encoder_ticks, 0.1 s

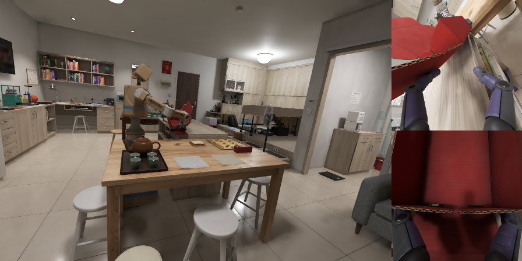R joints 62 38 -72 71 -54 28 120, 448 -132 19, 1 82 -57, 100 -2 -1, 126, tips 0 -88 136, 0 86 138. L joints 72 66 -108 112 3 18 97, 400 160 96, 33 -89 -32, -66 3 -75, 67, tips 0 42 146, 0 -41 147. Torso joints 456. Base. Camera -91 -1855 386, 39 90 -19, 92 -38 9
2756,2479,1225,2855,1431,2364,3418,126,0,-88,136,0,86,138,2872,2801,816,3321,2083,2251,3157,67,0,42,146,0,-41,147,456,0,0,2048

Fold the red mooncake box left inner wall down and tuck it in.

2755,2479,1224,2857,1432,2361,3417,126,0,-72,144,0,59,148,2947,2752,823,3309,1983,2236,3120,67,0,42,146,0,-42,147,456,0,0,2048
